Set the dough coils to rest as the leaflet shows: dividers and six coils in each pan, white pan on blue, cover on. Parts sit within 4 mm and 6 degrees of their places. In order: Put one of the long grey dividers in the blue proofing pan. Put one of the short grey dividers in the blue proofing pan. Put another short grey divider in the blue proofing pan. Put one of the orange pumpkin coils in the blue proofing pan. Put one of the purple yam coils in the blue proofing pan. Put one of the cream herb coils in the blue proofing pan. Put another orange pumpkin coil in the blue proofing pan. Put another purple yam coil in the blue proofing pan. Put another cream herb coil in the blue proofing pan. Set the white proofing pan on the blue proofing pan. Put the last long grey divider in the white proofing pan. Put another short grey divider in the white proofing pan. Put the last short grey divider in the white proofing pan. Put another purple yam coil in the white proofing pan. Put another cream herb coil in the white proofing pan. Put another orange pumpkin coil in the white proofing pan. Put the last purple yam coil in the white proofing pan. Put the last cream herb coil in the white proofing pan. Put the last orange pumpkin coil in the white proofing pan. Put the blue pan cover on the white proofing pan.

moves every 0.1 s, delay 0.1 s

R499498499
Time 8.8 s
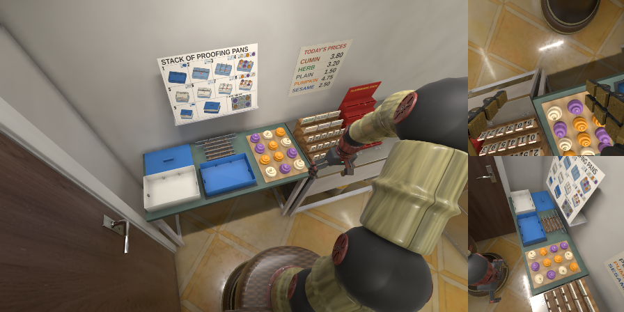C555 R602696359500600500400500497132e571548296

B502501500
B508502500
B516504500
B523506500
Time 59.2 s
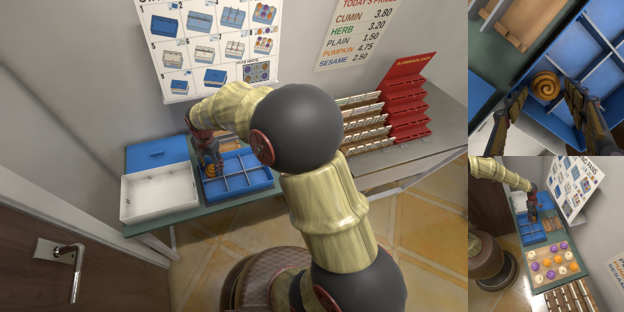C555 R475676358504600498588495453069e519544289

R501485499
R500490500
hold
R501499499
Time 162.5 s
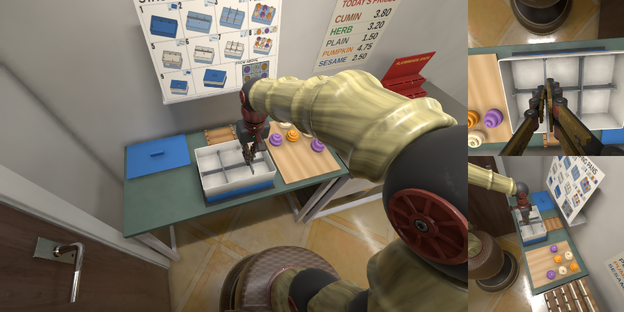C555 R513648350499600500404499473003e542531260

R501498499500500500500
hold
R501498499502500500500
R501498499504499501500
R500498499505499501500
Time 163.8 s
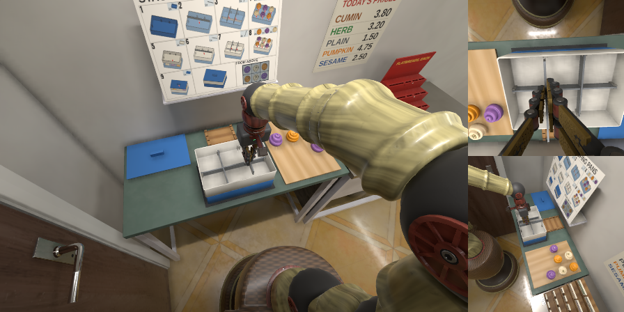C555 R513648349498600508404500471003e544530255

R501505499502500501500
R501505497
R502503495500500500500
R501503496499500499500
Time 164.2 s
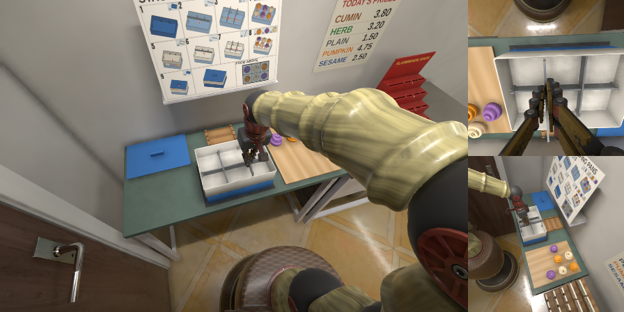C555 R513650349496599512404500471003e544531254

R501505499497500499500
R501511501495500499500
R501516501496500499500
R500517501498500499500e494502518
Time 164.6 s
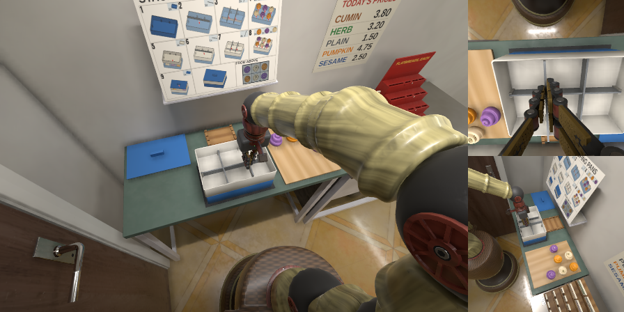C555 R513653349498600507404500470003e543531258

R500514500e495501514
R501513499e496502511
R501514499500500501500e497504510
R501513499e496504510
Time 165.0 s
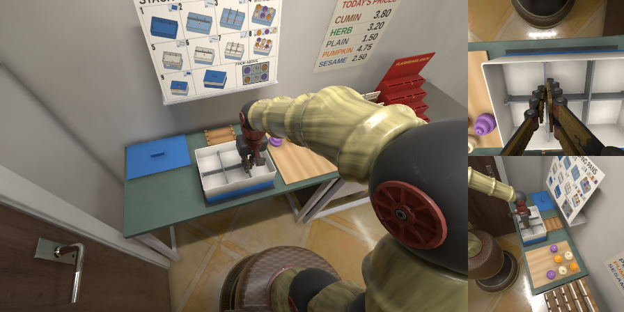C555 R512661349499600506404500471003e541533263

R501510499e497503508
Re498501505
R501500499
hold
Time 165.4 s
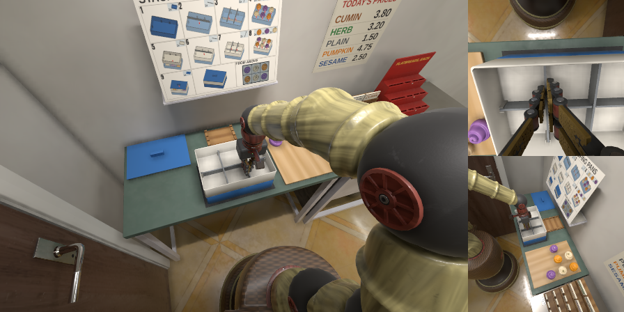C555 R513666349498600505404500471003e540533266

hold
R501499499
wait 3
R501499499500500500510
R501499499500500500509
hold
hold
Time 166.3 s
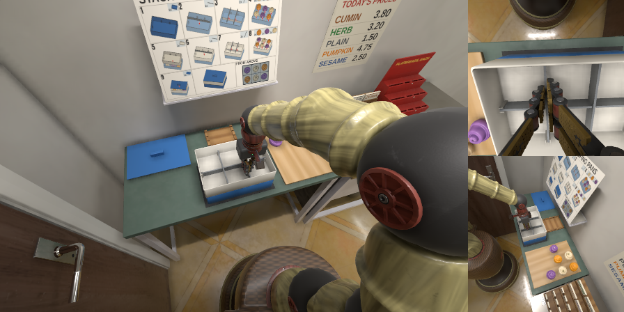C555 R513666349498600505404500471003e540533266

hold
hold
R501493500
R501482499501500500500
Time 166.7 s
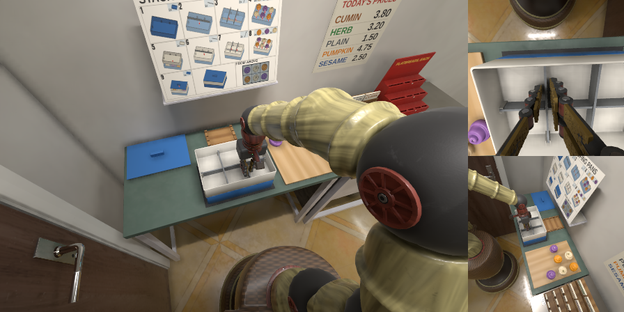C555 R513666349498600505404500471015e540533266

R503470500501499500500
R508461502500497500500
R519462509499493500540
R537477518498486499540
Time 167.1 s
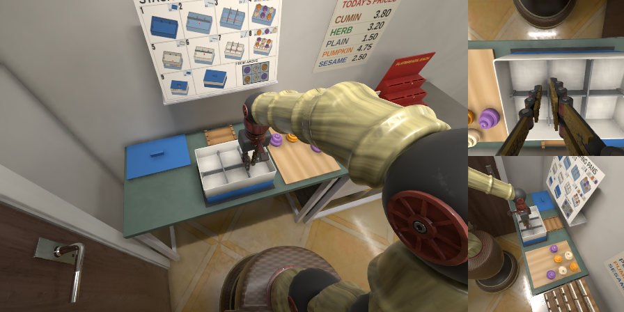C555 R515653350498600506405500467015e542531260

R550492525498480498540
R556501528498478498540
R557505527498478499540
R556509526498478499540
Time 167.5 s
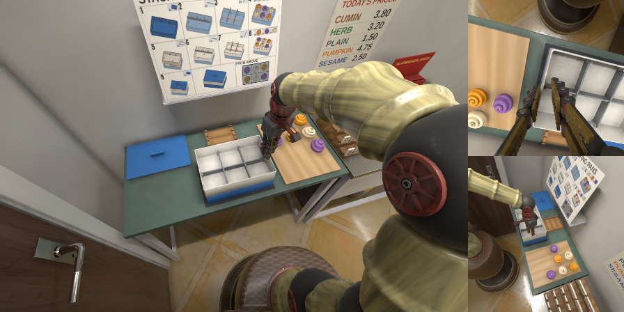C555 R535650361498600502418499442024e544531265

R555513526499478498540
R554517526499478498534
R554519526499478499500
R554520526499479499500
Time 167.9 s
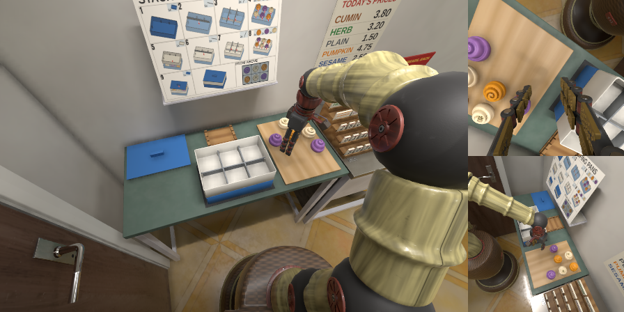C555 R557656372498600498441497419059e549535280

R554519526499479499500
R554519526499479499500
R553519525499479500500
R551519523499480500500
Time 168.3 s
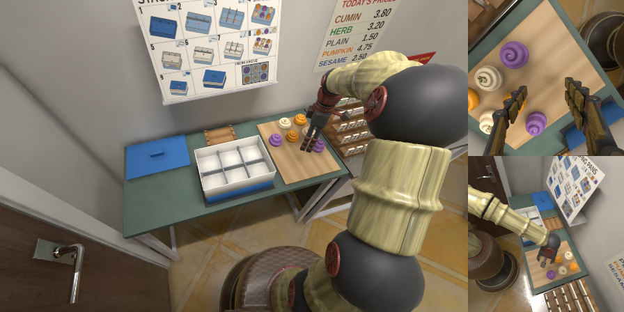C555 R580665383498600495469494405070e558543296

R545517521500482500500
R533512515500487499500
R520507509500492499500
R508502504501496499500
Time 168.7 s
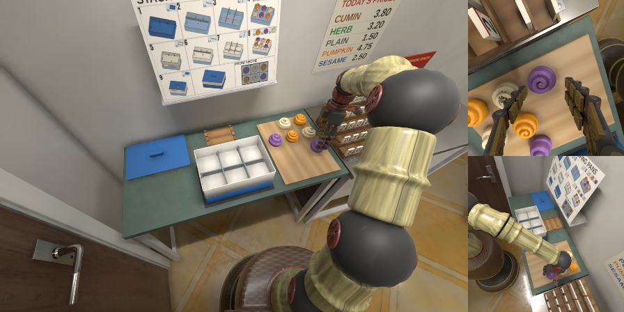C555 R596671391498600492491492401070e567552307

R502500500
hold
R500499499
hold
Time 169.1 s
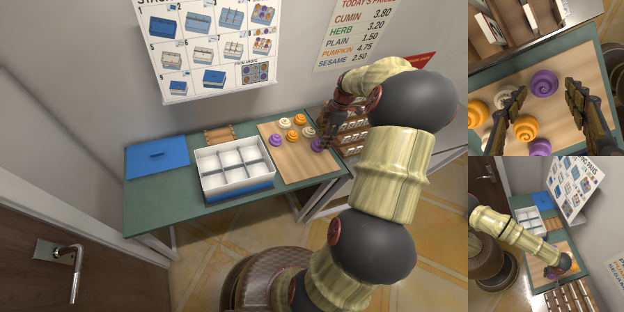C555 R597672392499600493493493400070e568553309

hold
R498498500
hold
hold
R499499499
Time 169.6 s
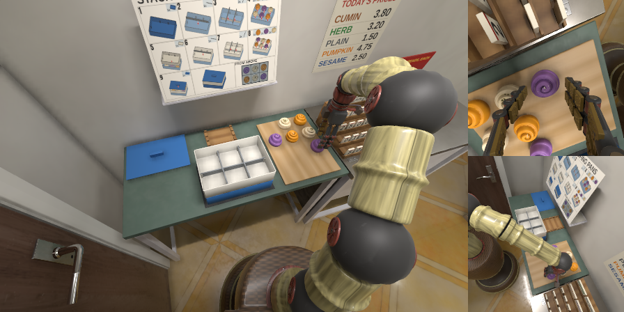C555 R597672392499600493493493400070e568553309

hold
hold
R499504499500499500500
R499510500500499499500
R498514499
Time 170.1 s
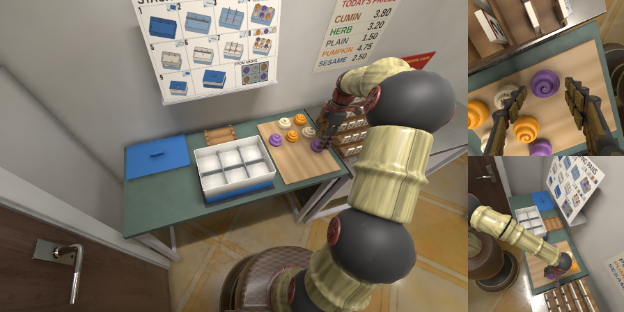C555 R597674392499600493494493400070e568553309

R498512499
R499507498500500500500
hold
hold
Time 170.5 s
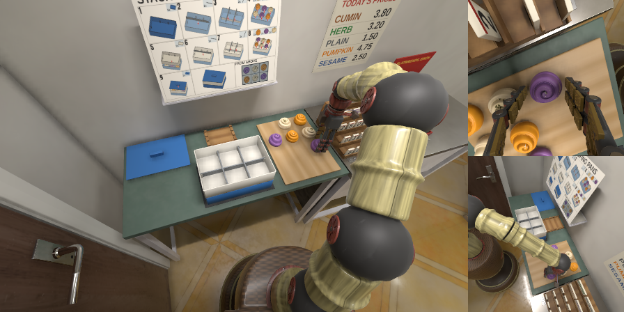C555 R597679392500600493494493400070e568555311

R499498499500500500465
hold
hold
hold
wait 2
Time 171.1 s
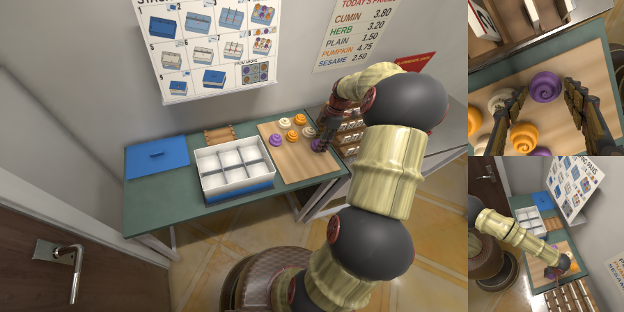C555 R596679392500600493494493400065e568555311

hold
R500498499
hold
hold
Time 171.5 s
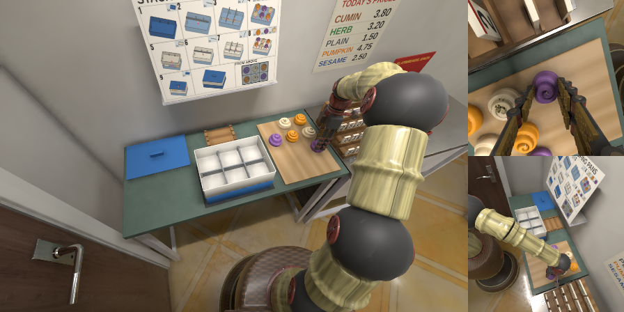C555 R597678392500600493494493400039e568555311

hold
hold
R499498499500500500497
R499493499
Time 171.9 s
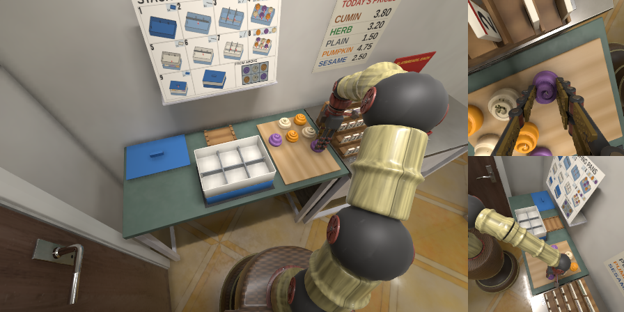C555 R597678392499600493494493400037e568555311

R499481499
R497468499500499500500
R491459497500497500500
R478459493500495500500
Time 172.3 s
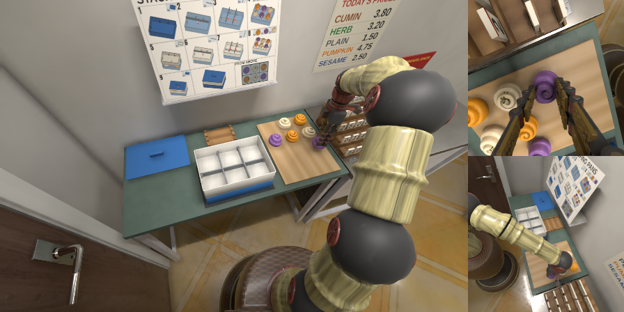C555 R596670392499600493495493400037e567553309

R460467489501490500500
R447474485501486500500
R441478483500485500500
R441478484499485500500
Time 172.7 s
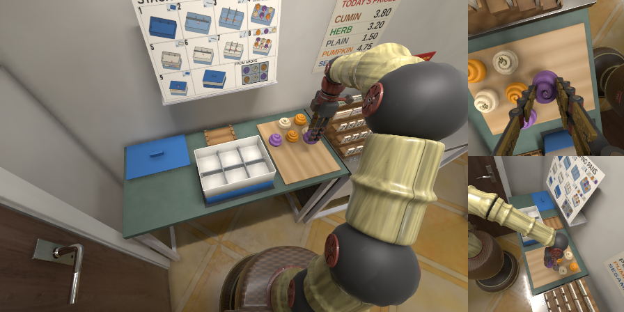C555 R578657387501600494511494401037e559544299

R441479484499485501500
R441480484500484501500
R441480483500484501500
R441482483500485501500
